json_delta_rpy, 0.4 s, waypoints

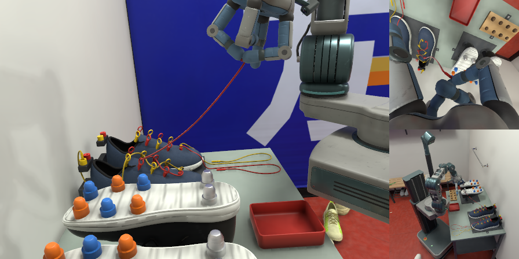R 219 314 351, 17 33 -93, -46 86 22, 84, tips 0 -126 136, 8 0 129, 0 -24 98, -8 0 130. Base. Camera -122 708 433, 72 -60 -34, -66 -75 -7

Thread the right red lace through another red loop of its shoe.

{"arm": {"position": {"x": 14.3, "y": -37.9, "z": -93.5}, "rotation": {"roll": -7.2, "pitch": 2.7, "yaw": -0.9}, "thumb": {"thumb_x": 0.0, "thumb_y": 0.2, "thumb_z": 0.1}, "index": {"index_x": -6.1, "index_y": 0.0, "index_z": -5.1}, "middle": {"middle_x": 0.0, "middle_y": -0.2, "middle_z": 0.5}, "ring": {"ring_x": 7.0, "ring_y": 0.0, "ring_z": -6.2}}}
